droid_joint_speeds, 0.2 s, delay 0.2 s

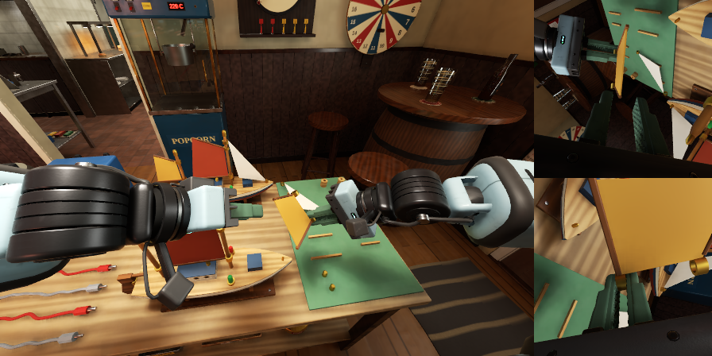R joints 125 66 -109 131 -106 34 -68, 464 -160 222, 42 60 -68, 46 50 73, 10. L joints 108 38 -71 137 62 -62 89, 405 -9 334, 41 -70 -58, 41 71 -57, 24. Torso joints 425. Base. Head -8 39. Camera 189 -12 585, 77 -10 -63, -13 -99 0

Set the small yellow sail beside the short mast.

[-0.04, -0.11, 0.09, 0.00, -0.04, -0.11, -0.01, 0.94, 0.00, 0.00, 0.00, 0.00, 0.00, 0.00, 0.00, 0.78, 0.000, 0.000, 0.000, 0.00, 0.00, 0.00]
